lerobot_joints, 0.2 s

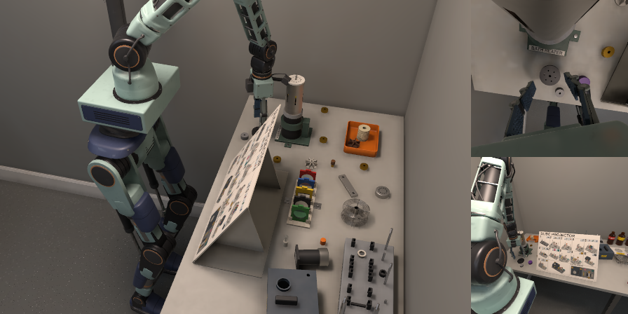R joints -14 41 21 122 -36 23 36, 367 215 62, 0 1 -100, 47 -89 -1, 73. Torso joints 427. Base. Camera 697 -1123 1109, -22 71 -66, 95 30 0
{"j1.pos": -13.7, "j2.pos": 40.8, "j3.pos": 21.1, "j4.pos": 122.2, "j5.pos": -35.7, "j6.pos": 22.8, "j7.pos": 35.8, "grip.pos": 53, "t1.pos": 426.9, "forward.pos": 0.0, "left.pos": 0.0, "turn_left.pos": 0.0}

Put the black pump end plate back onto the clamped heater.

{"j1.pos": -15.0, "j2.pos": 42.0, "j3.pos": 19.5, "j4.pos": 122.0, "j5.pos": -36.6, "j6.pos": 21.3, "j7.pos": 36.7, "grip.pos": 53, "t1.pos": 427.0, "forward.pos": 0.1, "left.pos": 0.2, "turn_left.pos": 0.0}
